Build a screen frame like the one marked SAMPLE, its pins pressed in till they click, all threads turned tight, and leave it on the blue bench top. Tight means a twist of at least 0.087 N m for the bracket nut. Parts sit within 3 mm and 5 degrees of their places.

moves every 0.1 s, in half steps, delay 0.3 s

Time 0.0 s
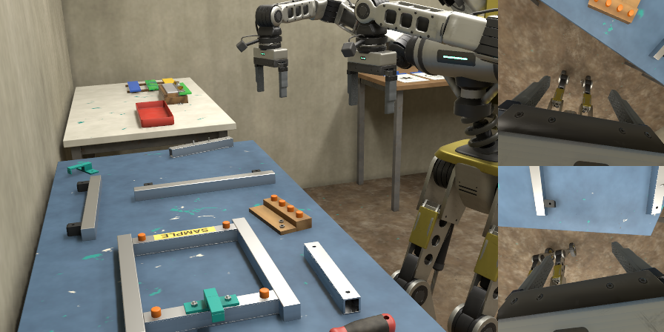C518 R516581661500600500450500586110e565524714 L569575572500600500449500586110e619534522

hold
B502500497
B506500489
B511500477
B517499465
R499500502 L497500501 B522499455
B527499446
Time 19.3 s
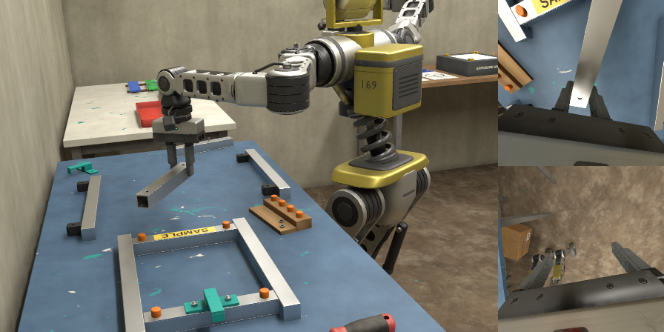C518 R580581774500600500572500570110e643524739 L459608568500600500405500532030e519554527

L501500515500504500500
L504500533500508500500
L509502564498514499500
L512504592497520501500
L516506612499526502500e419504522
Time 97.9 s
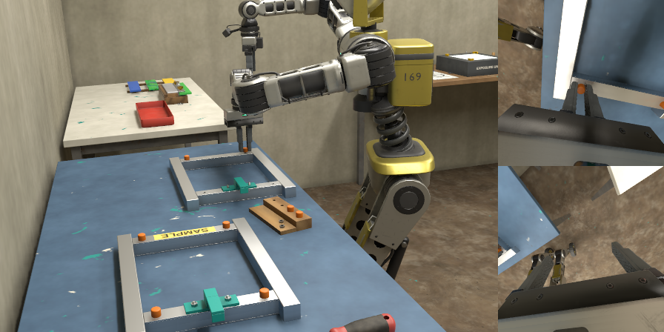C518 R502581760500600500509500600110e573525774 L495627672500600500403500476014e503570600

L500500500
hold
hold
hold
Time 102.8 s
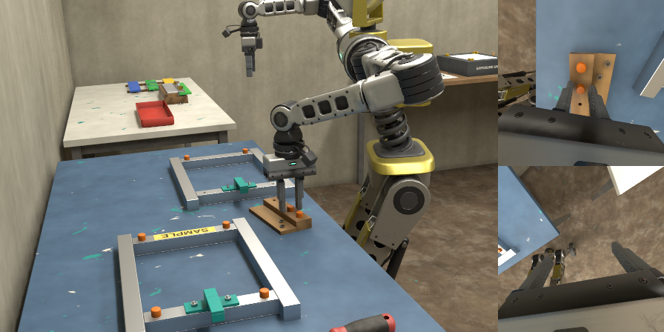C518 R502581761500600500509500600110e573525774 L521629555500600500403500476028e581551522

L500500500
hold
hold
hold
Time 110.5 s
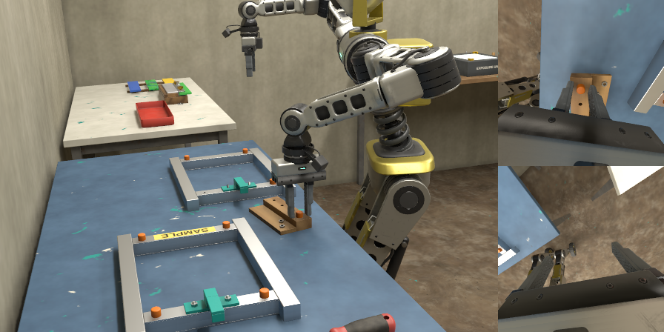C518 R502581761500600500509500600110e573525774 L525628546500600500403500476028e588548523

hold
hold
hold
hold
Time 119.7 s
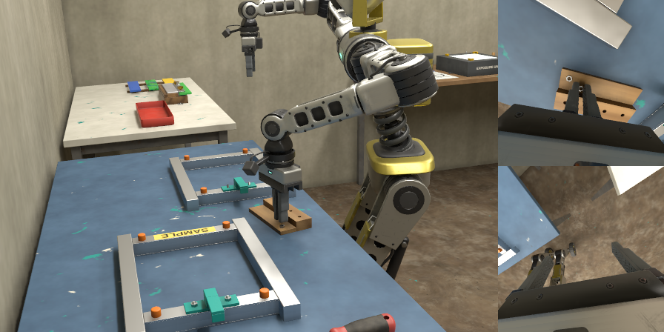C518 R502581761500600500509500600110e573525774 L515629547500600500453500588009e578551522

L485474539500434500500
L482492551501416498500
L479498558502402501500
L479500560502396501500
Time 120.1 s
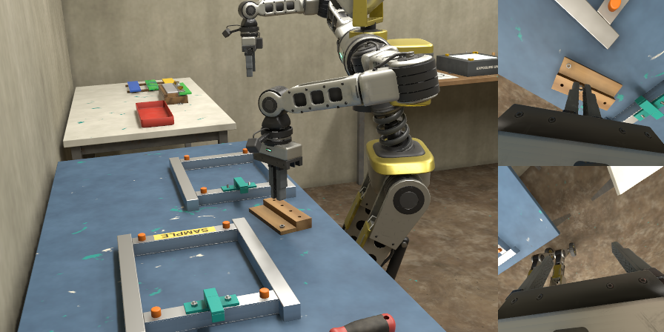C518 R502581761500600500509500600110e573525774 L513618552500600499428500569009e577551522

L479500560502396501500
L479500560500394500500
L479500560500394500500
L479500560500394500500
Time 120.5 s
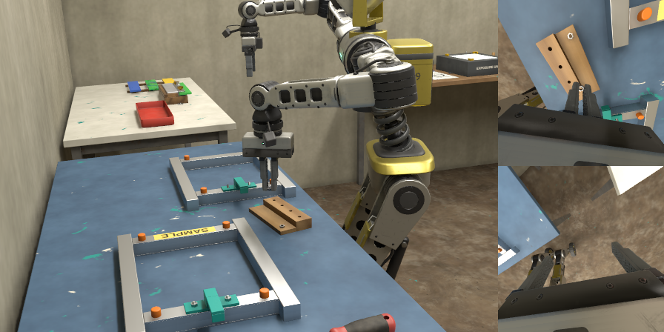C518 R502581761500600500509500600110e573525774 L508618565500600500400500503009e566554522

L479502560500394500500e436510517
L479500560500394500500
L477498558502396501500
L480500557500398500500
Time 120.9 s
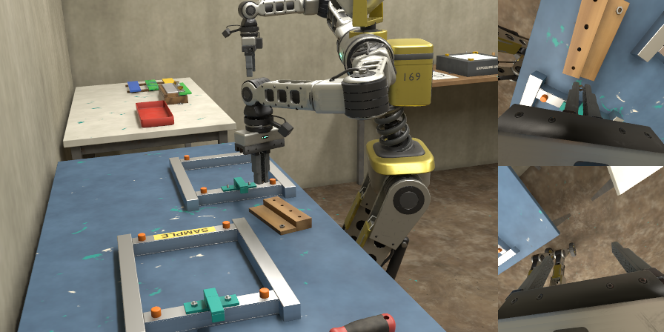C518 R502581761500600500509500600110e573525774 L504618578500600500426500432009e553558526

L481500553500404500500
L483500545500420500500
L489502534500440500500
L493508521500462500500
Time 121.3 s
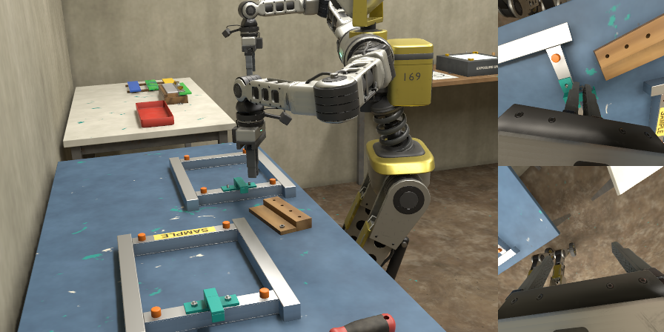C518 R502581761500600500509500600110e573525774 L499618590500600500491500400009e540561531

L496512511500480500500
L499508504500492500500
hold
hold
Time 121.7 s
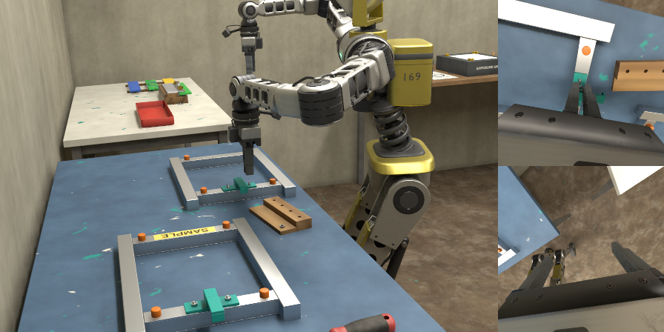C518 R502581761500600500509500600110e573525774 L497619595500600500522500403009e535563534

L500500500
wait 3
L500510500
L500518500
L500522500
L500518500
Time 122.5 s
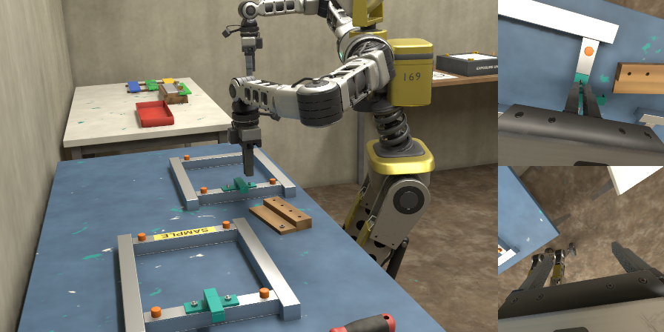C518 R502581761500600500509500600110e573525774 L497620595500600500523500403009e535563534

L500514500
L500512500
hold
hold
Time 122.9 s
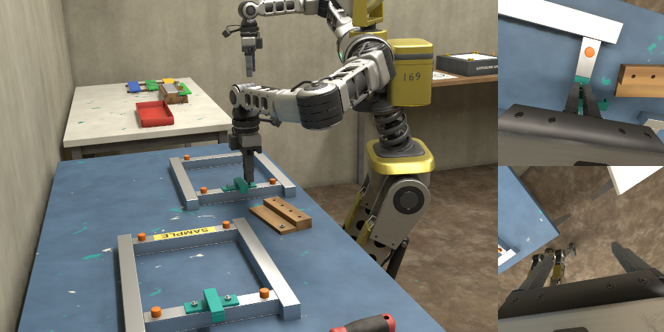C518 R502581761500600500509500600110e573525774 L497624595500600500523500403009e535564534

hold
L500502500500544500500
L500500500500590500500
L500500500500610500500e498490499
L500500500500610500500
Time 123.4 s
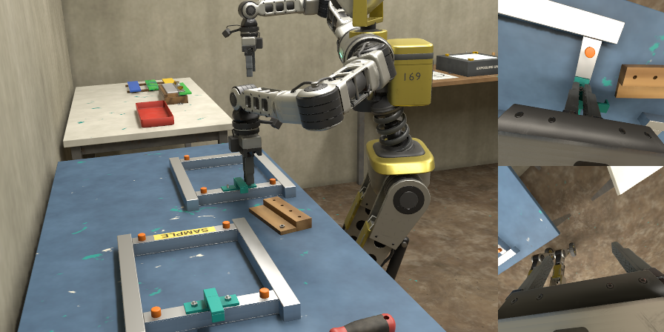C518 R502581761500600500509500600110e573525774 L497625595500600500520500402009e535565534

L500500500500610500500
L500500500500610500500
L500500500500612500500
L500500500500612500500
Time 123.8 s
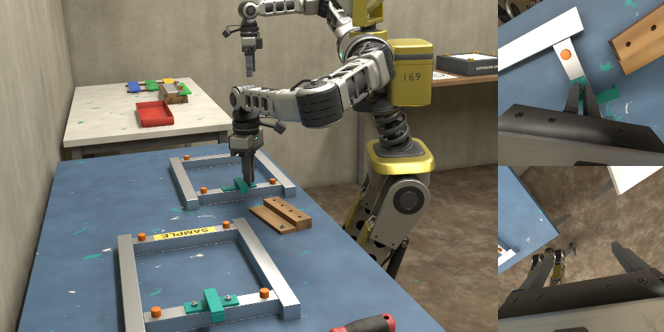C518 R502581761500600500509500600110e573525774 L497625595500600500445500417009e535563534

L502500501500610500500
L502500501500610500500e501494498
L500500500500612500500
L500500500500612500500
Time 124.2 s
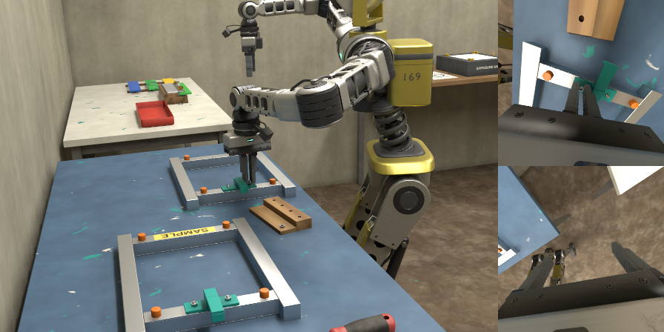C518 R502581761500600500509500600110e573525774 L497625595500600500401500483009e535563534

L500500500500610500500
L500500500500610500500e497492501
L500500500500610500500
L500500500500612500500
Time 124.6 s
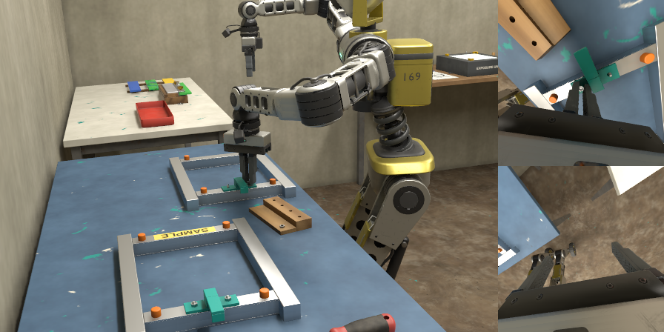C518 R502581761500600500509500600110e573525774 L497625595500600500415500552009e535563534

L501500498500612500500
L501500498500604500500
L500500500500564500500
L500500500500524500500
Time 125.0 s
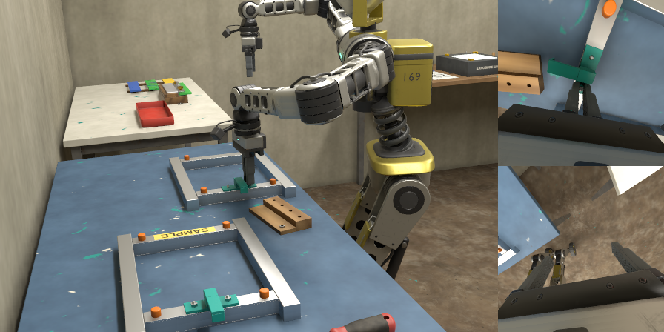C518 R502581761500600500509500600110e573525774 L497625595500600500479500598009e535562534

hold
hold
L500500500500500500510
L500500500500500500506
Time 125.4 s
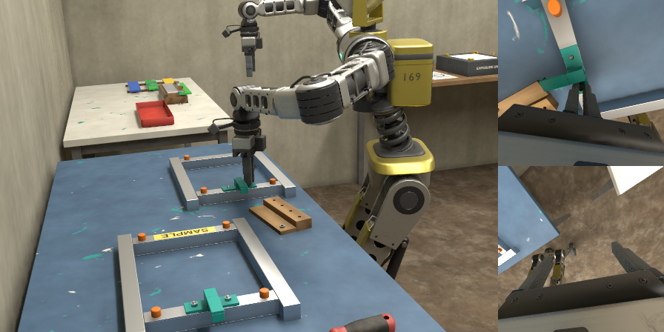C518 R502581761500600500509500600110e573525774 L497625595500600500528500596009e535562534

hold
hold
L500498500500492500500
L500492500500454500500
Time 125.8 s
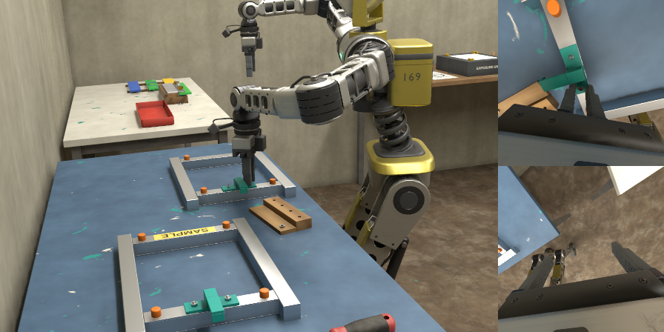C518 R502581761500600500509500600110e573525774 L497625595500600500528500596015e535562534

L500484500500412500500e501492498
L500480500500390500500e501490498
L500480500500386500500
L500488500500386500500
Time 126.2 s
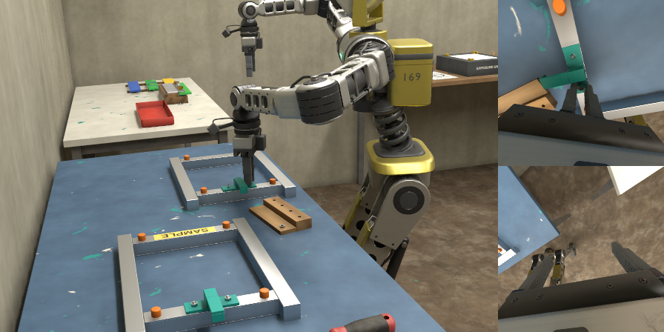C518 R502581761500600500509500600110e573525774 L497624595500600500515500599015e535562534

L500496500501386498500
L500500500500386500500
L500500500500386500500
L500500500500386500500e501496498
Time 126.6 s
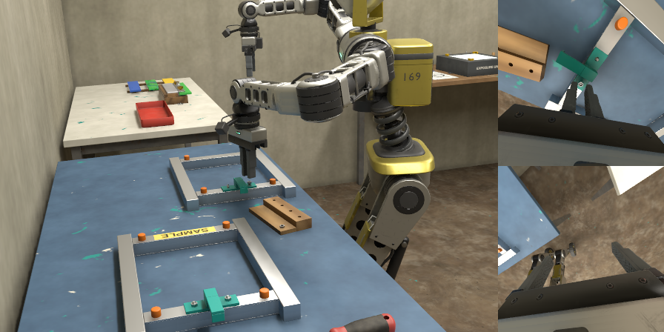C518 R502581761500600500509500600110e573525774 L497621595500600500438500578015e535560534

L500500500500386500500
L500500500500386500500
L500500500500386500500
L500500500500386500500
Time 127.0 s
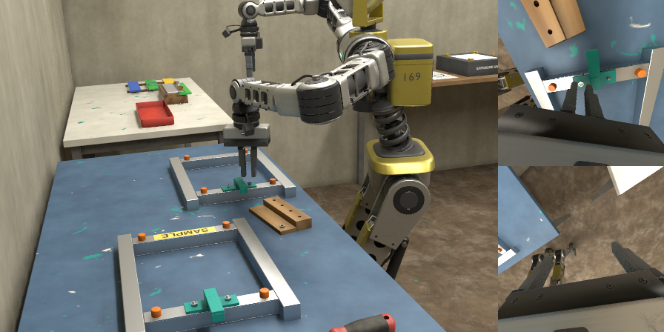C518 R502581761500600500509500600110e573525774 L497621595500600500400500496015e535561534

L500500500500386500500
L500500500500386500500
L500502500500386500500e500498500
L500510500500386500500
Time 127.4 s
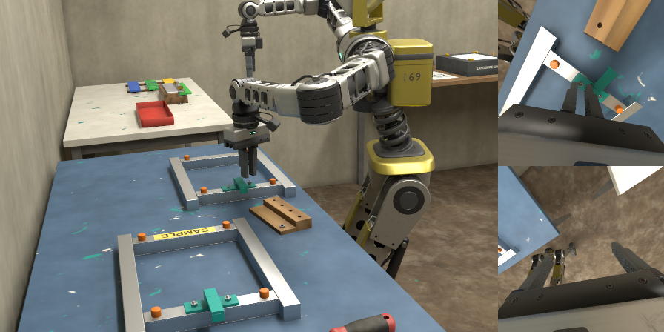C518 R502581761500600500509500600110e573525774 L497620595500600500436500423015e535562534

L500516500500386500500
L500520500500386500500
L500520500500392500500
L500512500500432500500
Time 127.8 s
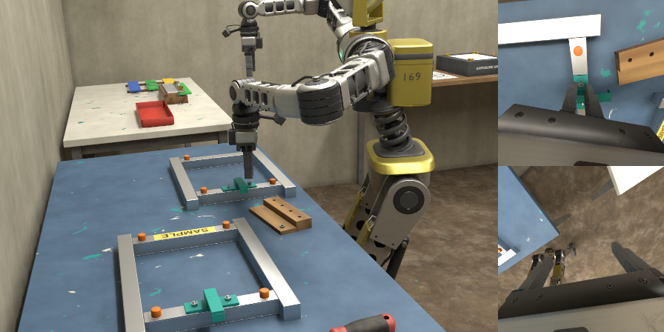C518 R502581761500600500509500600110e573525774 L497622595500600500514500401015e536563534

L500504500500474500485
hold
hold
hold
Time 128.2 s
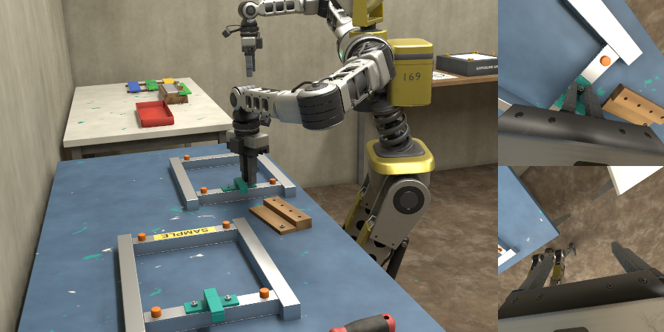C518 R502581761500600500509500600110e573525774 L497625595500600500569500428014e536564534

L500500500500508500500
L500500500500548500500
L500500500500590500500e497494501
L500500500500610500500
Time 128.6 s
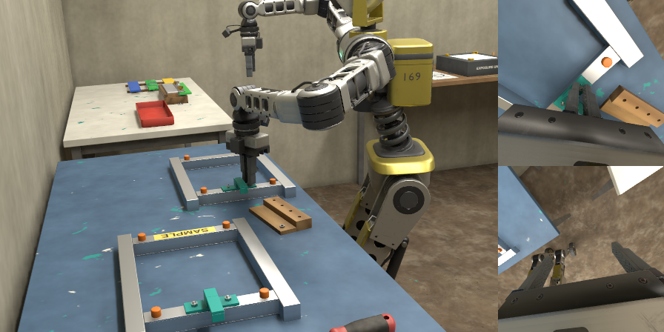C518 R502581761500600500509500600110e573525774 L497625595500600500568500427009e536564534

L500500500500612500500
L500500500500614500500
L500500500500614500500e498492499
L500500500500614500500
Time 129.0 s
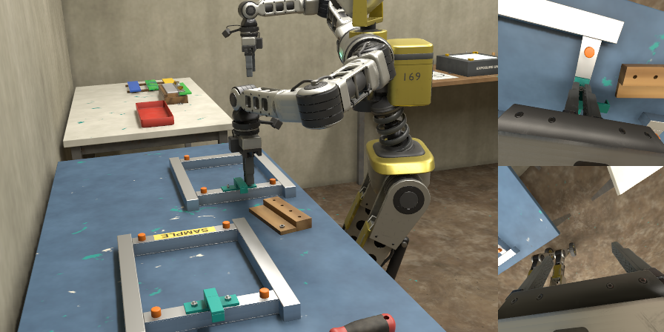C518 R502581761500600500509500600110e573525774 L497625595500600500502500400009e535564534

L500500500500614500500
L500500500500614500500
L500500500500614500500
L500500500500614500500e501494498
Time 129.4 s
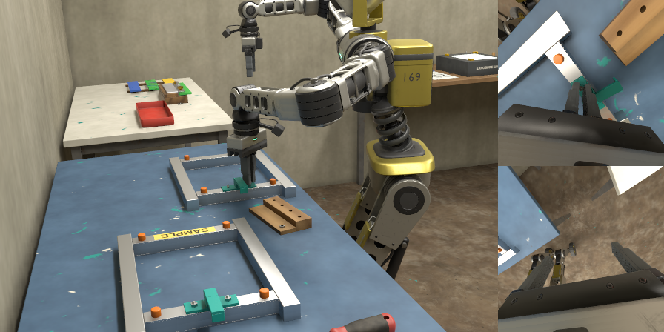C518 R502581761500600500509500600110e573525774 L497625595500600500427500432009e535563534

L500500500500614500500
L500500500500614500500
L500500500500614500500
L500500500500614500500
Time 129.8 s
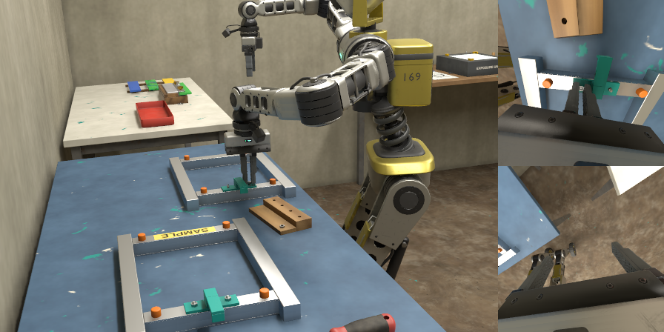C518 R502581761500600500509500600110e573525774 L497625595500600500400500498009e535562534

L500500500500614500500e497492501
L500500500500614500500
L500500500500614500500
L498500499500614500500
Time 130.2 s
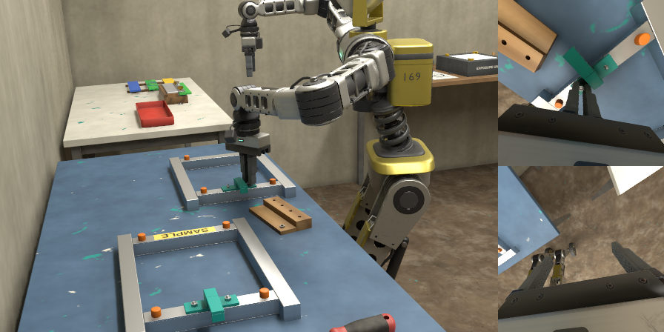C518 R502581761500600500509500600110e573525774 L497625595500600500440500580009e535561534

L500500500500606500500
L500500500500568500500
L500500500500526500500
hold
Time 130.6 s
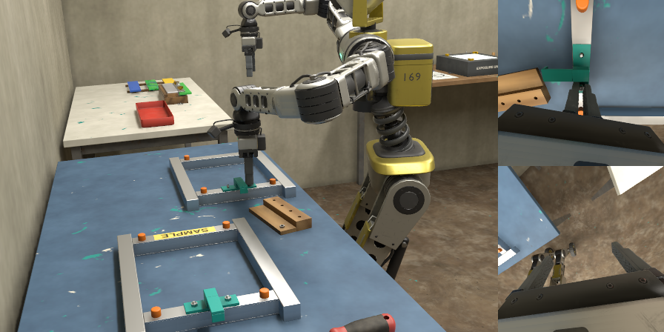C518 R502581761500600500509500600110e573525774 L497625595500600500517500599009e535561534

hold
L500500500500500500510
L500500500500500500506
hold
hold
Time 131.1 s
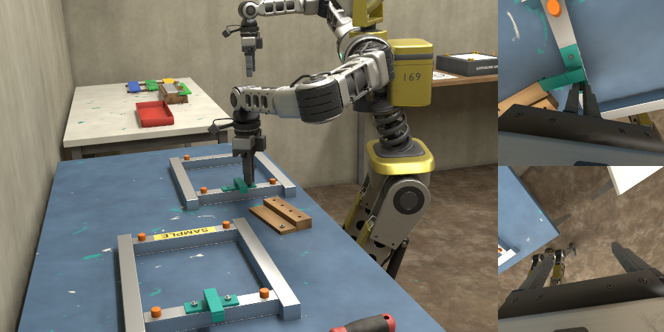C518 R502581761500600500509500600110e573525774 L497625595500600500528500596009e535561534

L500498500500492500500
L500492500500454500500
L500484500500412500500e501490498
L500478500500390500500
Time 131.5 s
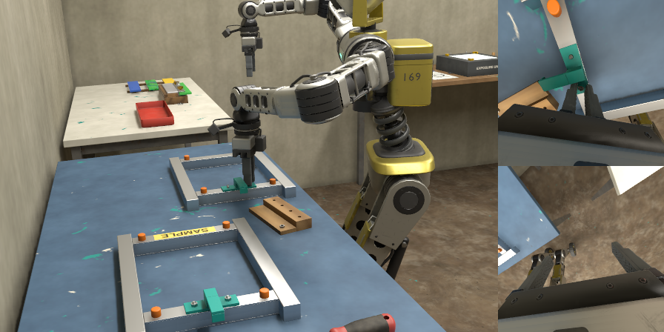C518 R502581761500600500509500600110e573525774 L497625595500600500528500596015e535561534

L500478500500386500500
L500488500500386500500
L500498500500386500500
L500500500500386500500
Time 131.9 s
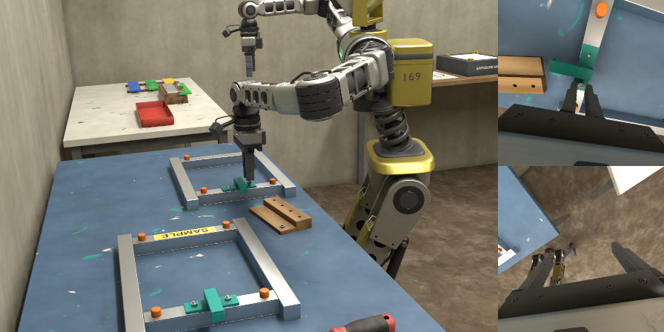C518 R502581761500600500509500600110e573525774 L497621595500600500456500590015e535560534

L500500500502386501500e503500499
L500500500502386501500
L500500500500386500500
L500500500500386500500
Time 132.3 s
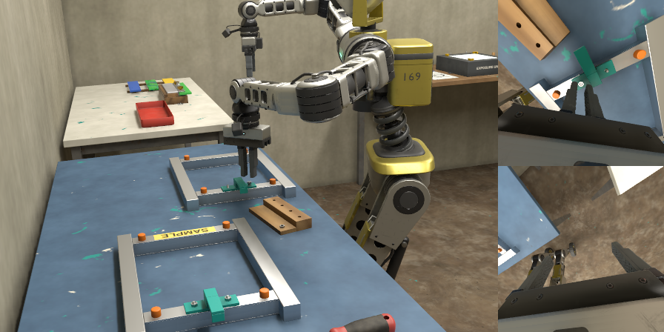C518 R502581761500600500509500600110e573525774 L497621595500600500404500527015e535560534

L500500500500386500500e501496498
L500500500500386500500
L500500500500386500500
L500500500500386500500
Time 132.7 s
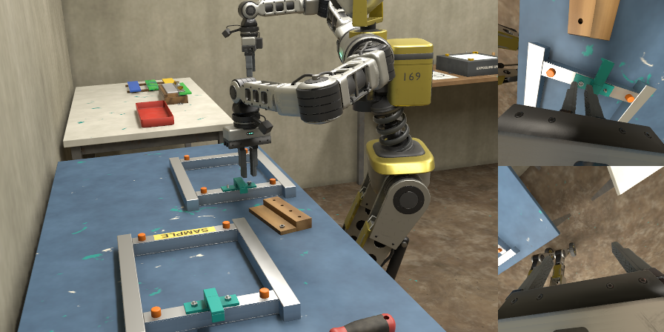C518 R502581761500600500509500600110e573525774 L497621595500600500416500447015e535561534

L500502500500386500500
L500508500500386500500
L500516500500386500500e500504500
L500522500500386500500e500504500
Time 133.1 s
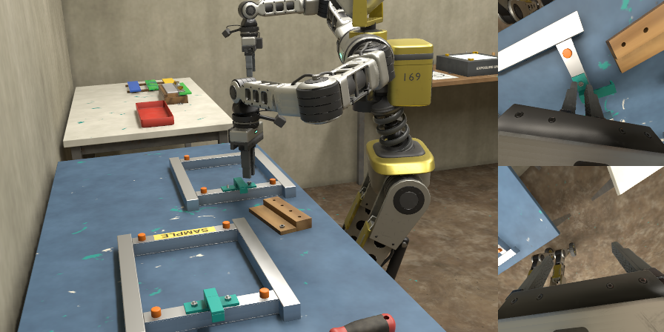C518 R502581761500600500509500600110e573525774 L497621595500600500483500401015e535561534

L500520500500394500500e499508502
L500514500500432500500e500504500
L500504500500474500485e500502500
hold
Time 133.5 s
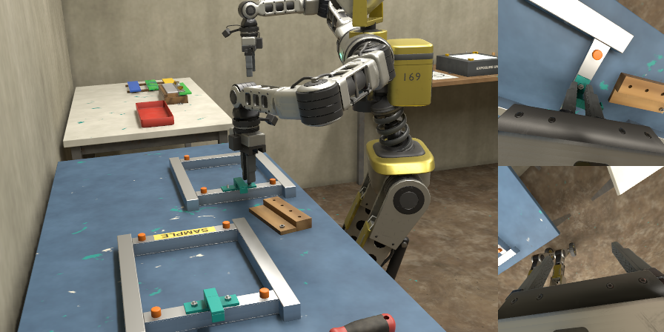C518 R502581761500600500509500600110e573525774 L497625595500600500560500420015e535563534

hold
L500500500
L500500500500508500500
L500500500500546500500
L500500500500588500500
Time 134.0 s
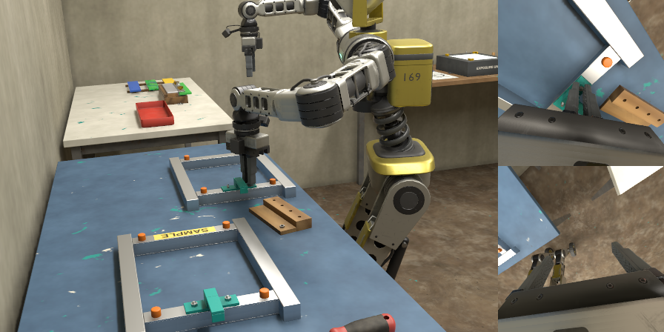C518 R502581761500600500509500600110e573525774 L497625595500600500569500428009e535563534

L500500500500610500500
L500500500500614500500
L500500500500614500500e497492501
L500500500500614500500
